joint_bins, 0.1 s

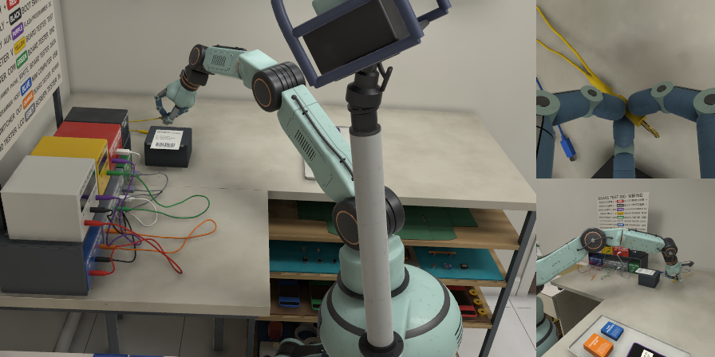R joints 37 42 51 31 51 135, 653 -382 903, 55 -3 -84, -84 5 -55, 7, tips 0 -9 130, 11 4 132, -12 5 132. Torso joints 114. Base. Camera -117 1117 1683, 24 -83 -51, -95 -31 6

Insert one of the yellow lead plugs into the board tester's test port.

128 128 127 128 129 129 0 128 128 128 127 129 127 128 128 128 128 128 128 128
